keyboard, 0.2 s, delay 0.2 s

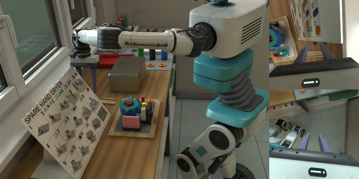R 402 553 1599, 0 100 0, 50 0 87, 40. L -273 643 1154, -2 99 -14, -98 1 22, 55. Base. Camera 764, -4 50 87, 100 8 0

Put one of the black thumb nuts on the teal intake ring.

L> f25
